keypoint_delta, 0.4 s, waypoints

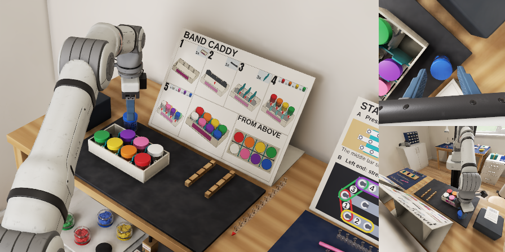R -123 879 1287, 0 100 0, -12 0 99, 55. Camera 954, 3 58 81, 100 -5 0

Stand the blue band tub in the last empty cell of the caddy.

R499510500498499522503499476
